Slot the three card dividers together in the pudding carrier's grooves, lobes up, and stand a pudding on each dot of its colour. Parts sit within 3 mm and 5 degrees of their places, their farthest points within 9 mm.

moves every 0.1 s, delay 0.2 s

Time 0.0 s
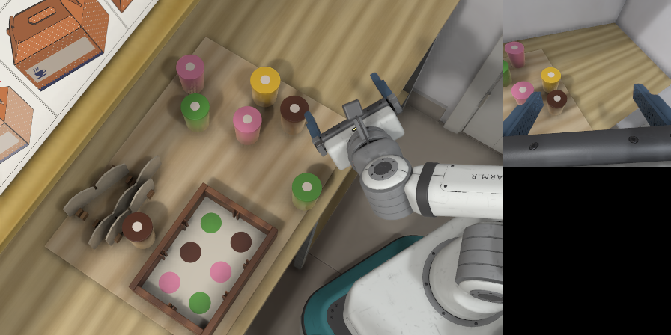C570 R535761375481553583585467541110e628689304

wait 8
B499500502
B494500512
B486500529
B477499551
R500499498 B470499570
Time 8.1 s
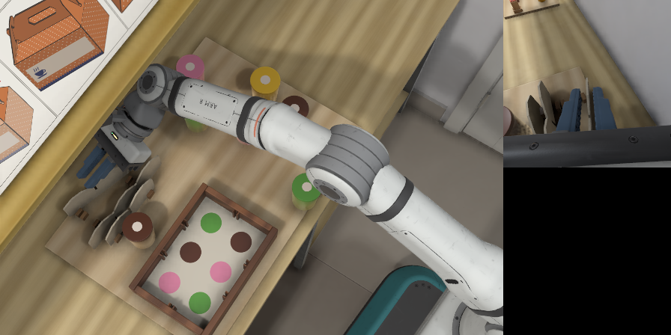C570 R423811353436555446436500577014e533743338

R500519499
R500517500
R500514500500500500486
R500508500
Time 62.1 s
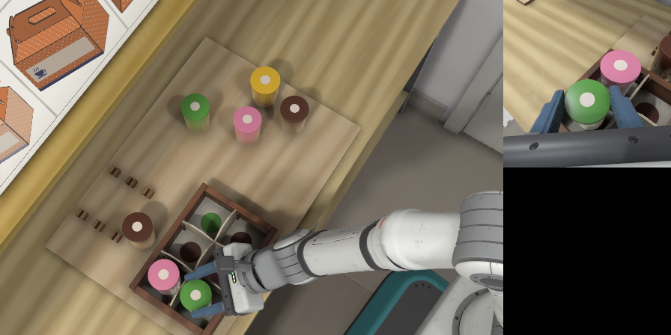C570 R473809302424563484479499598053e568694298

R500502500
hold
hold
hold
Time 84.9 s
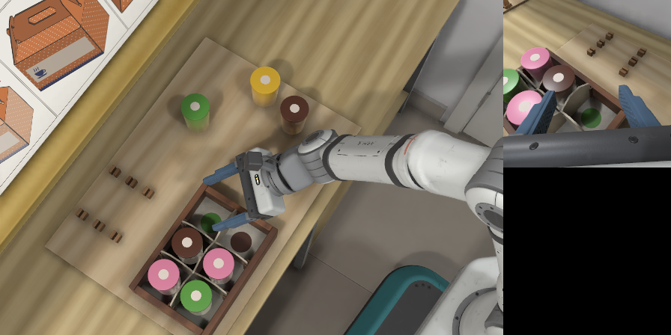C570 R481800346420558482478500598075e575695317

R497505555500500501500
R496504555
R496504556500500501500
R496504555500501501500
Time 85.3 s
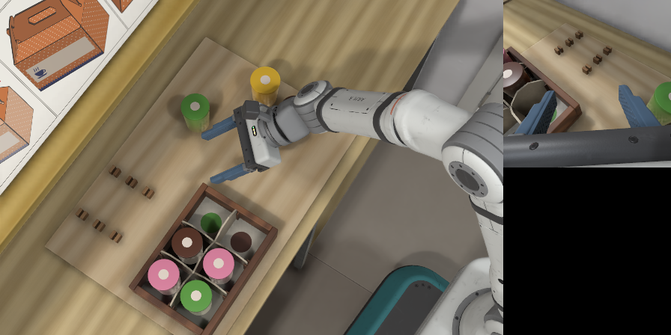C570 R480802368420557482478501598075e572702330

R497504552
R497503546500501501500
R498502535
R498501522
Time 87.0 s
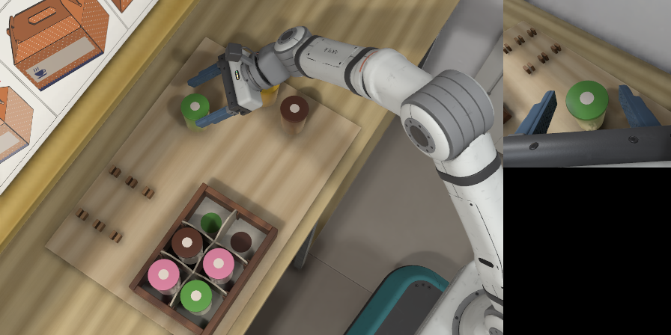C570 R472812393419556482479501598075e563719347

hold
hold
hold
hold
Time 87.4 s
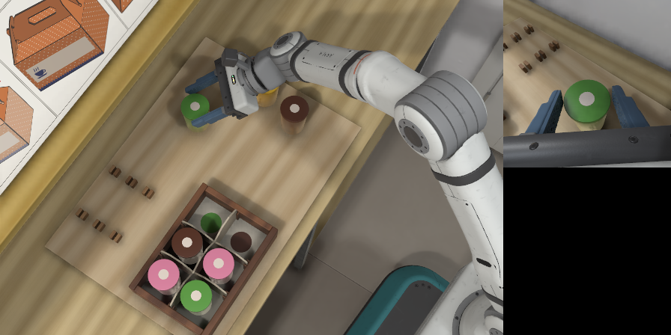C570 R471813393419556483479500598054e563719347

hold
R500500500500500500492
R500499500
R500495500
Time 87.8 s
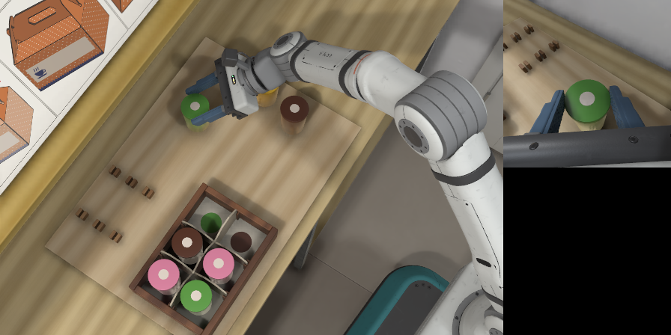C570 R471813393419556483479500598053e563719347

R500488499
R501476496
R501467491
R503467479
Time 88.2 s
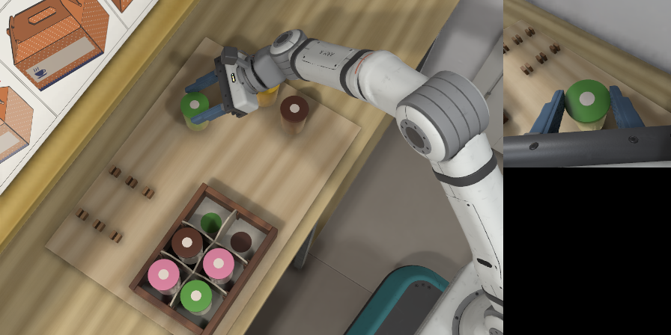C570 R471809392419556483479500598053e564717346

R505473465
R507480454
R508484449
R508487448
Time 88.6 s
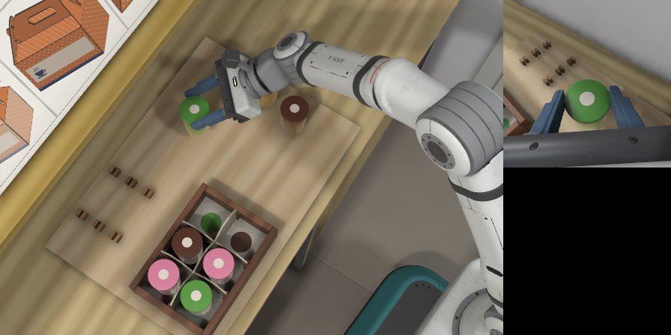C570 R473798380419556483480500598053e569706335

R507488448
R507487448
R508487448
R508488451
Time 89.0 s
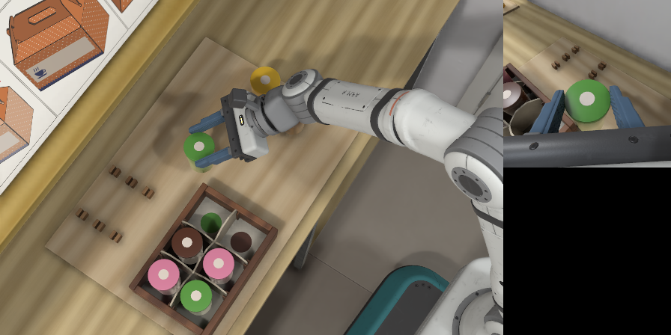C570 R475793359419556483480500598053e574697321

R507489457
R504492469
R503494480
R501497491
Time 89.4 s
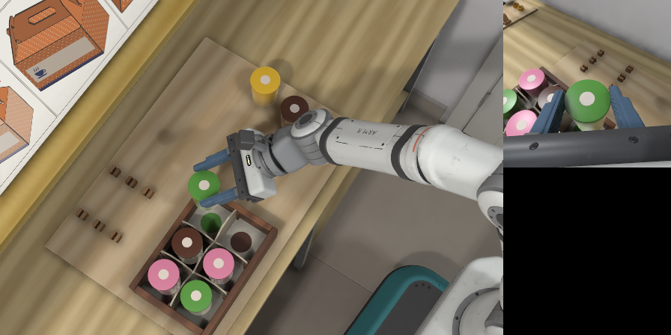C570 R478788342419556483479499598053e580692310

R501499496
hold
hold
hold
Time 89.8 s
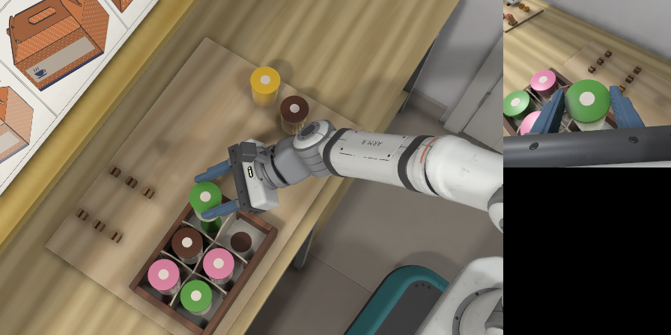C570 R478788340419556483479500598053e581691309

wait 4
R500505500
R500512501
R501522501
R501528501
R501533500
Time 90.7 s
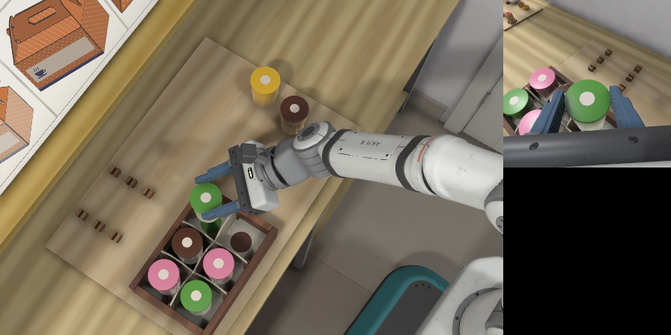C570 R478791340419556483479500598053e579692311

R500533499
R500527499
R500519500
R501513500
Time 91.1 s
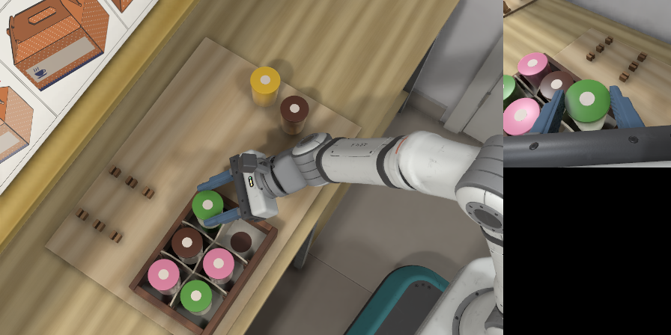C570 R478804340419556483479500598053e571697317

R501510500
R500507499
R500505500
hold
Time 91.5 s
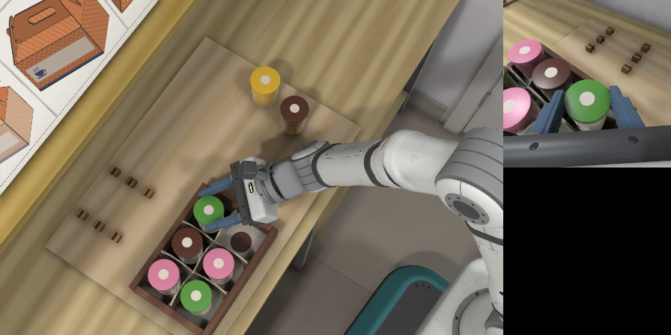C570 R479809340419556483479500598053e568699319

hold
hold
hold
R500501500500500500510
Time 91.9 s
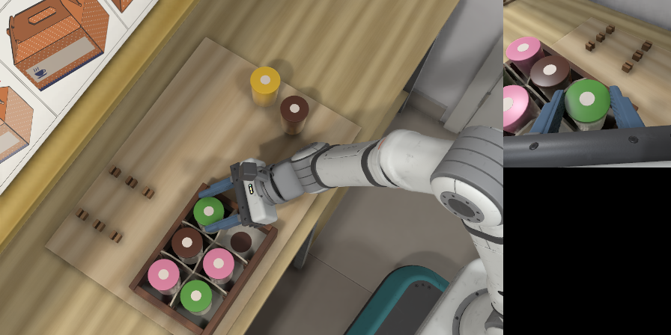C570 R478810340419556483479500598053e568699319

R500501500500500500509
hold
hold
hold
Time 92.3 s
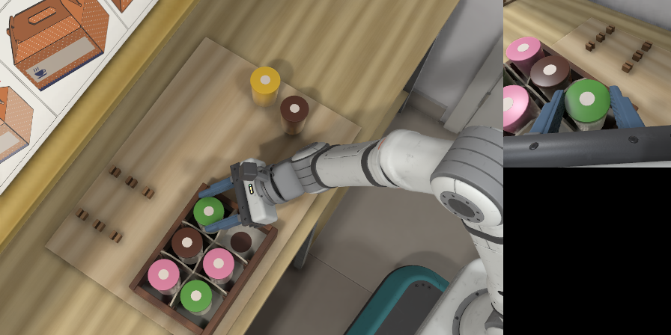C570 R478810340419556483479500598057e568699319

hold
R500496500
R500491500
R503485503500500500513
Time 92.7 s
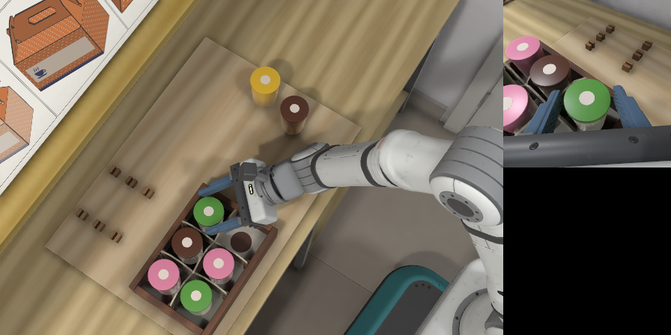C570 R478810340419556483479500598062e568699319

R508481508500501500500
R517483518500502499500
R527491528500504499500
R534498536500505499500
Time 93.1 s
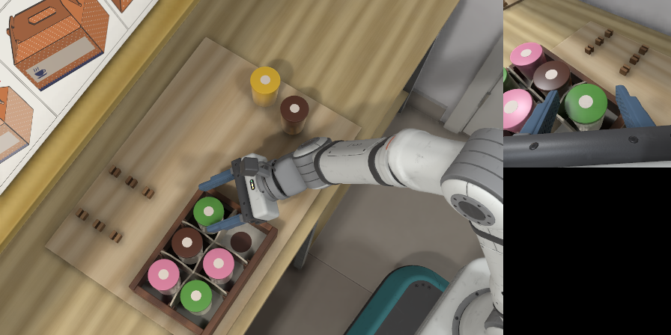C570 R480804342419556484480500598075e574696317

R537501540500506499500
R537502541500506498500
R538502541500506498500
R538502542500506498500
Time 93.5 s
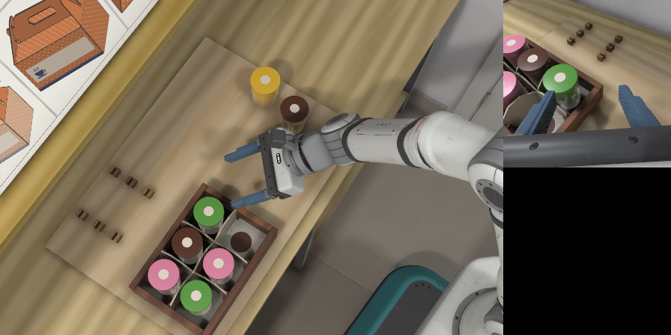C570 R494803356419557489487500599075e581695322

R538502541501506499500
R538502541500506499500
R538502541500506498500
R537501540500506498500
